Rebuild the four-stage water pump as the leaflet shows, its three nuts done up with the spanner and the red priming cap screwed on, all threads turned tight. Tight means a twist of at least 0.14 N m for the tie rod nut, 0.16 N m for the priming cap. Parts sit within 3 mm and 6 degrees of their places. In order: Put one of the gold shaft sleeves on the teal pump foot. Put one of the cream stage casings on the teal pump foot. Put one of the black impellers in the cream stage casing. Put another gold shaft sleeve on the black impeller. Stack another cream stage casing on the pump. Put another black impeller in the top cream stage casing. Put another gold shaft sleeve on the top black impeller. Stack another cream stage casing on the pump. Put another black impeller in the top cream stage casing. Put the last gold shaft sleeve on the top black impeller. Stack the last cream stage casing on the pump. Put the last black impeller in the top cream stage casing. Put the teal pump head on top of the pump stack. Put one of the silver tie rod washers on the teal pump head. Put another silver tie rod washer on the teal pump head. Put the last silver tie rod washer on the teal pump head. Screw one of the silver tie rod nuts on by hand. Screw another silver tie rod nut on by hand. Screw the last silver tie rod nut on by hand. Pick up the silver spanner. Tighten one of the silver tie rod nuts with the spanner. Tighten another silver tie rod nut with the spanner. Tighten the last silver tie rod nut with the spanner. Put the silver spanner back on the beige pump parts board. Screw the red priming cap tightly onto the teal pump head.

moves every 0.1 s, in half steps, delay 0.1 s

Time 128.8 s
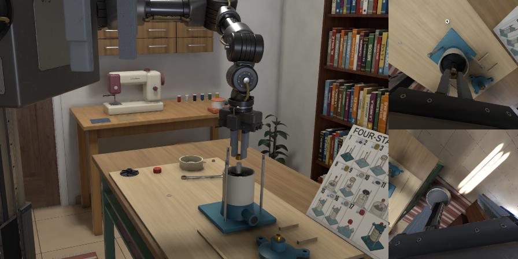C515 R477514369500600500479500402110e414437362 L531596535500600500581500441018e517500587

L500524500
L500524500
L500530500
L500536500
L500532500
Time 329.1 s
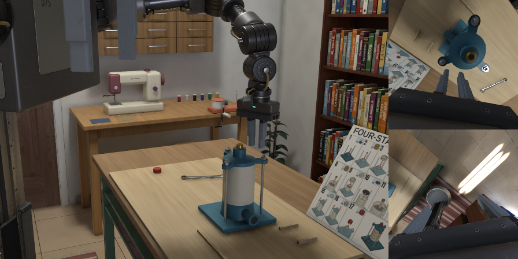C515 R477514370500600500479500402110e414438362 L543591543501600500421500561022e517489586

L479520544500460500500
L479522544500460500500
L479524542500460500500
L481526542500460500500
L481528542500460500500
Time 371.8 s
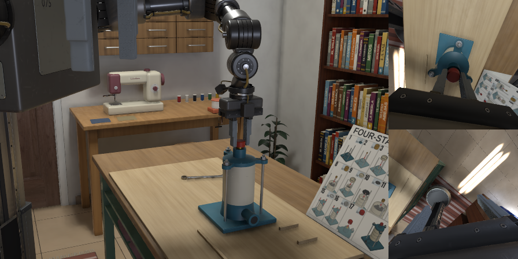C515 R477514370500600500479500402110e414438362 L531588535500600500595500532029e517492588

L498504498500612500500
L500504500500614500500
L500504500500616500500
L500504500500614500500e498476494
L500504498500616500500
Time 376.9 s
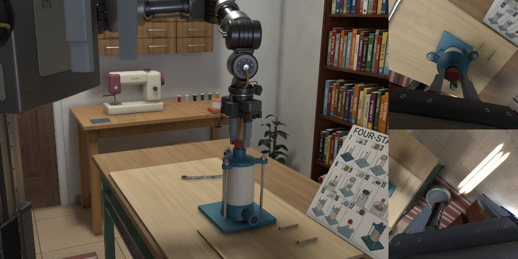C515 R477514369500600500479501402110e414439363 L531588535500600500578499437038e516496589

L500502500500382500500
L502502500500382500500e500490498
L500504500500384500500
L500500500500384500500e500484496
L500502500500384500500
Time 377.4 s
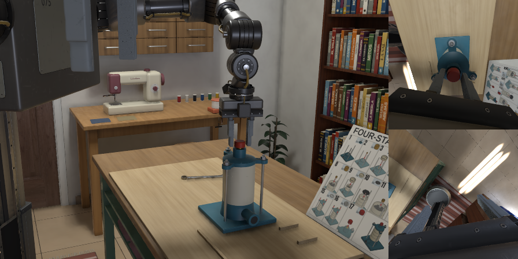C515 R477514369500600500479500402110e414438362 L531588535500600500597500524038e517496589

L500502500500382500500e500492498
L500504500500382500500
L500502500498388500500
L500502502498428500500
L500502502500470500500
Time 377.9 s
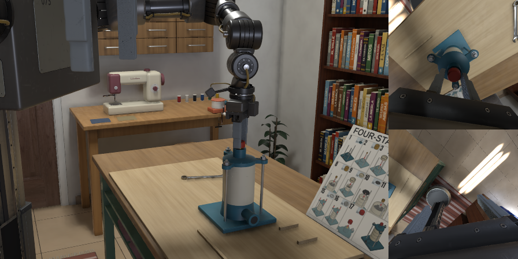C515 R477514369500600500479500402110e414438362 L531588535500600500526500597038e516497589

L498502500
hold
hold
hold
L500502500500500500489
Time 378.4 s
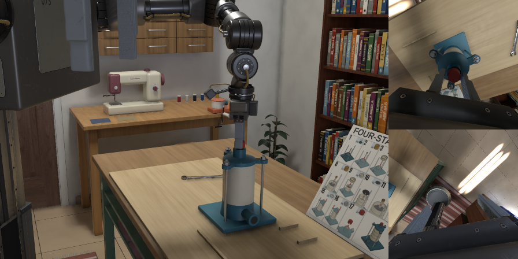C515 R477514369500600500479500402110e414438362 L531588535500600500520500598038e517497589

hold
hold
L500502498
hold
L500502498498500500497
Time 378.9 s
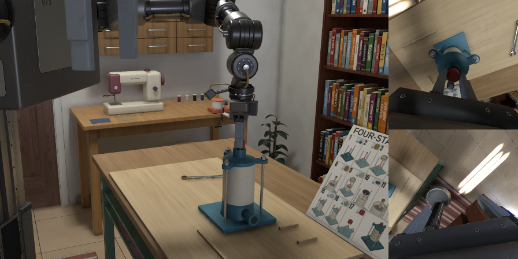C515 R477514370500600500479500402110e414438362 L531588535500600501520499598029e517497589

L500502498498508500500
L500502498500546500500e500480496
L500502498500586500500
L500502498500612500500
L500502498500616500500
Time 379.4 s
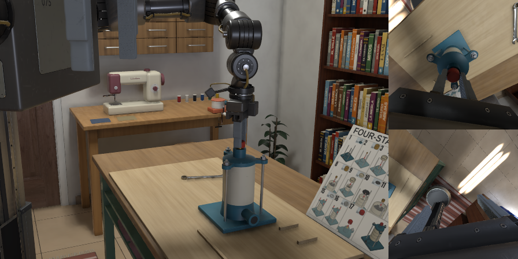C515 R477514370500600500479500402110e414438362 L531588535500600500547500588029e517496588

L500502498500616500500e500478496
L500502498500616500500
L500502498500616500500
L500502498500618500500
L500502498500620500500e498476494
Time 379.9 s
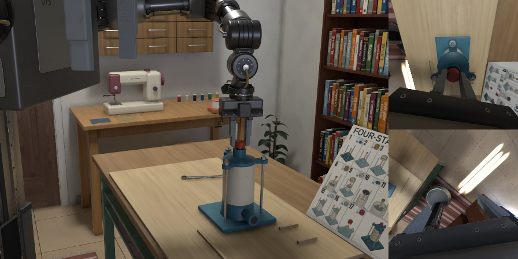C515 R477514370500600500479500402110e414438362 L531588535500600500600500497029e517492588

L500502498500618500500
L500502498500616500500
L500502498500616500500e500478492
L498502498500616500500
L498502498500618500500
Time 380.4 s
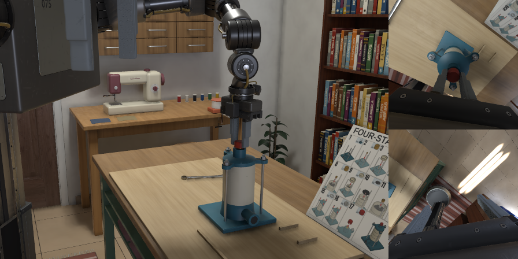C515 R477514370500600500479500402110e414438362 L531588535500600500559500419029e517489586

L498502498500618500500e498476492
L498502498500616500500
L498502498500616500500e498492504
L498502498500616500500
L498502498500618500500
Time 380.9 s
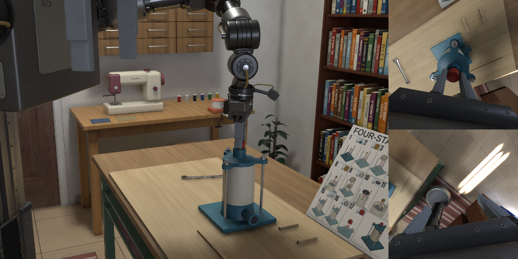C515 R477514370500600500479500402110e414438362 L531588535500600500454500411029e517486584

L498502498500618500500e498492504
L500502498500618500500
L500502498500616500500
L500502498500616500500
L500502498500618500500e498500510
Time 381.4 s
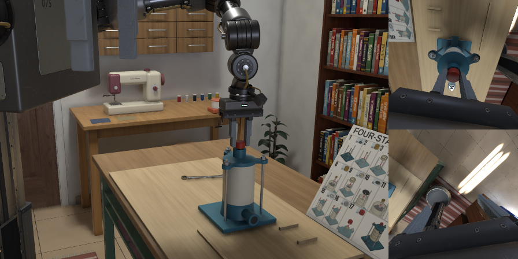C515 R477514370500600500479500402110e414438362 L531588535500600500400500493029e517485583

L500502498500616500500
L500502498500616500500
L500502498500618500500
L500502498500612500500
L500502498500572500500
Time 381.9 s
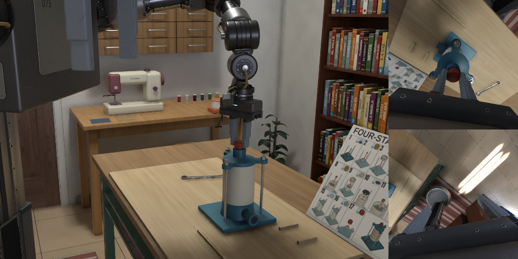C515 R477514370500600500479500402110e414438362 L531588535500600500434500575029e517485583

hold
L500502498500506500500
hold
hold
hold
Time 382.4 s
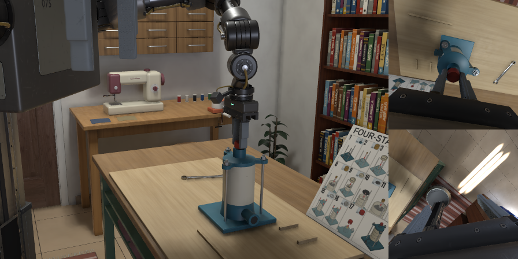C515 R477514370500600500479500402110e414438362 L531588535500600500461500592029e517484583

L500502498500498500509
hold
hold
hold
L500502502500476500500
L500502502500432500500
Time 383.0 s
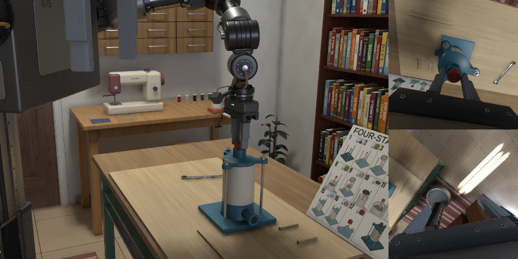C515 R477514369500600500479500402110e414438362 L531588535500600500456500590038e517485583

L500502502500398500500
L500502502500384500500e500506508
L500502500498384500500
L500502498500382500500
L498504500500384500500
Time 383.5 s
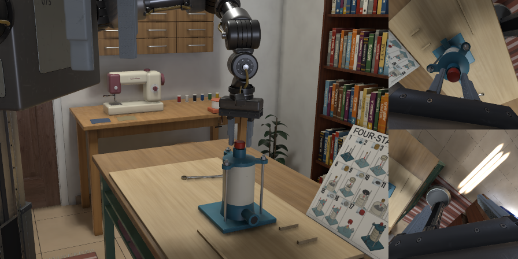C515 R477514369500600500479500402110e414438362 L531588535500600500404500526038e517487585

L500502500500384500500e498506508
L500502500500382500500
L500502502500382500500
L500502500500384500500
L500502500500384500500e498502510
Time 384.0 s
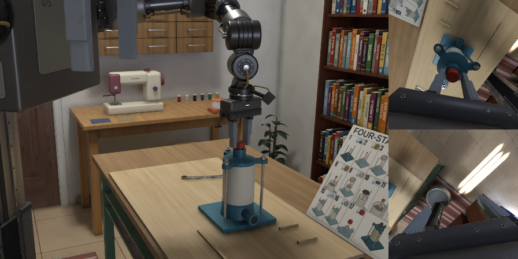C515 R477514369500600500479500402110e414438362 L531588535500600500433500425038e517492587

L500502500500384500500
L500502500500382500500
L500502500500382500500
L500502500500384500500
L500502502500382500500e498504506
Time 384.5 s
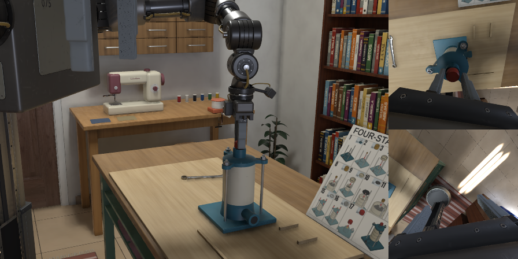C515 R477514369500600500479500402110e414438362 L531588535500600500518500402038e517495588

L500502500500382500500e500490498
L498502500500384500500e500482496
L500502498500384500500
L500504500500382500500
L500502500500384500500e500500504
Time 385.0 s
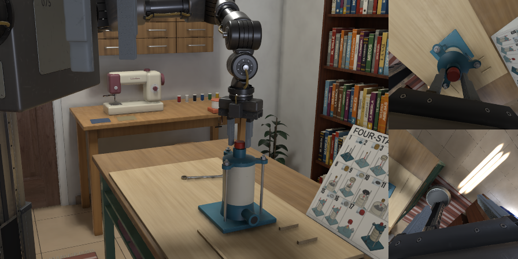C515 R477514369500600500479500402110e414438362 L531588535500600500593500463038e517496588

L500502502500382500500e500484496
L500502500500384500500
L500504500500382502500e498496504
L500500498498384500500
L500502500500382500500e500494502
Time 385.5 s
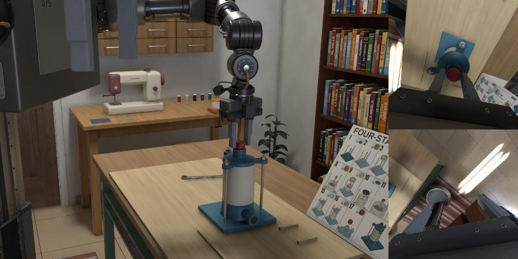C515 R477514369500600500479501402110e414438362 L531588535500600500580500559038e517496588

L500500502500384500500e500484498
L500504500500406500500
L498506500500450500500
L500500498
hold
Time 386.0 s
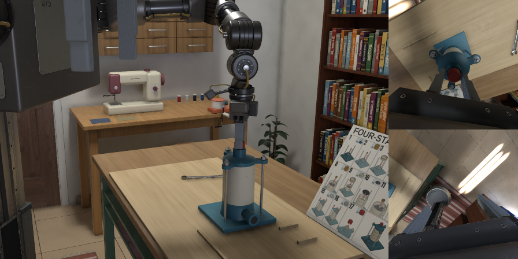C515 R477514369500600500479500402110e414438362 L531588535500600500521500598038e517496588

L500502502500500500500
hold
L500502500500500500489
hold
hold
hold
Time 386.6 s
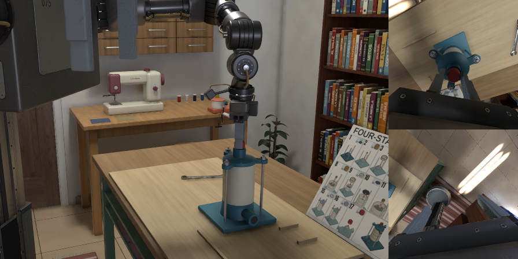C515 R477514370500600500479500402110e414438362 L531588535500600500521500598035e517496588

hold
hold
L498502498500508500497
L498502498500544500500
L498502498500586500500e500478496
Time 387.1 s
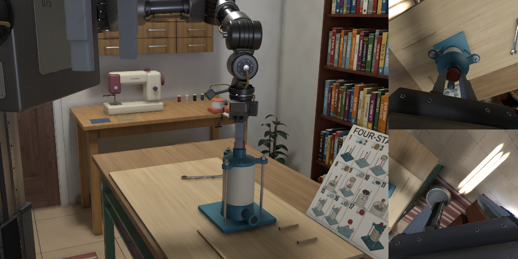C515 R477514370500600500479500402110e414438362 L531588535501600500525499597029e517496588

L498502498500612502500
L498502498500618502500
L498502498500620500500
L500502498500618500500e500478494
L500502498500618500500
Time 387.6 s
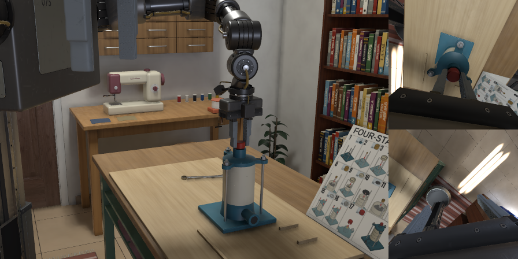C515 R477514370500600500479500402110e414438362 L531588535500600500596500526029e517492587

L500502498500618500500
L500502498500618500500e498476494
L500502498500618500500
L500502498500616500500
L500502498500616500500e498476496
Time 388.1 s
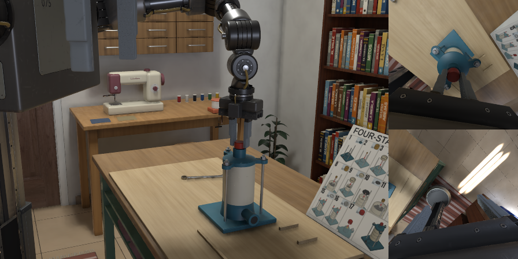C515 R477514370500600500479500402110e414438362 L531588535500600500573500432029e517489585

L500502498500618500500
L500502498500618500500
L500502498500618500500e498494504
L500502498500618500500
L500502498500616500500
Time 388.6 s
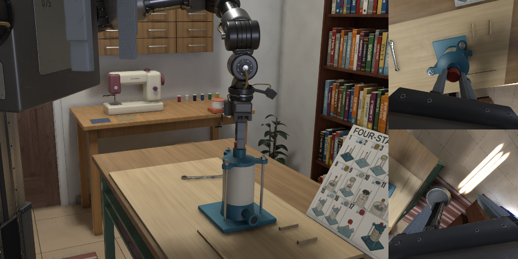C515 R477514370500600500479500402110e414438362 L531588535500600500481500402029e517487584

L500502498500616500500e500494498
L500502498500618500500
L500502498500618500500
L500502498500616500500e498492500
L500502498500616500500e498504508
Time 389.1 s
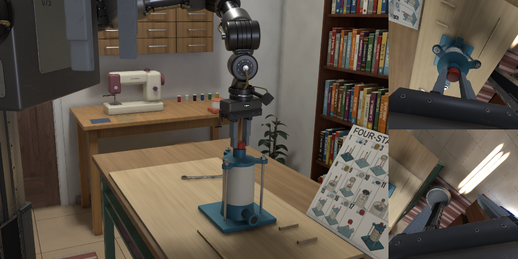C515 R477514370500600500479500402110e414438362 L531589535500600500410500455029e517486584

L500502498500616500500
L500502498500618500500
L500502498500618500500e498490502
L500502498500618500500
L500502498500616500500
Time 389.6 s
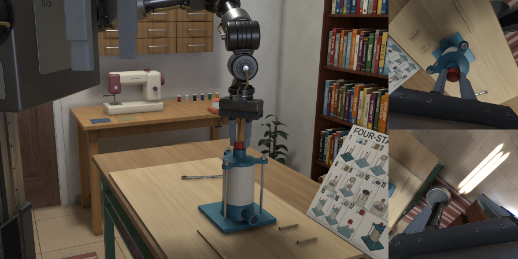C515 R477514370500600500479500402110e414438362 L531589535500600500420500560029e517486584

L500502498500610500500
L498502498498574500500
hold
hold
L498502498500500500500
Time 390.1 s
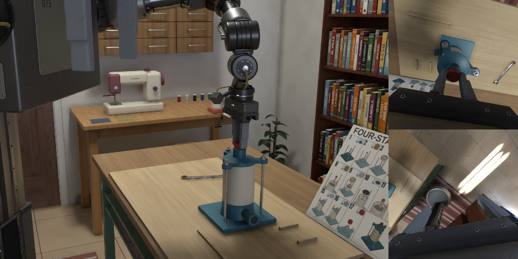C515 R477514370500600500479500402110e414438362 L531589535500600500461500592029e517485583

hold
L498502498500500500509
hold
hold
hold
L500502500
